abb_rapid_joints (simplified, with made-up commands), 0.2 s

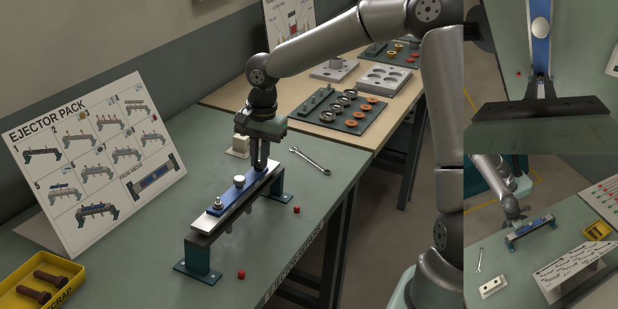R joints 52 31 48 104 -27 57 -87, 515 -132 140, 0 0 -100, 100 7 0, 12. Torso joints 516. Camera 10 841 795, 44 -74 -50, -86 -52 1
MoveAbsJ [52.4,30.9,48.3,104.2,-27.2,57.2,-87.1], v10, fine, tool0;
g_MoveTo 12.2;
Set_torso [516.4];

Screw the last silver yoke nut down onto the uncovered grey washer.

MoveAbsJ [47.9,28.7,41.8,104.2,-22.8,55.8,-65.3], v150, fine, tool0;
g_MoveTo 7.3;
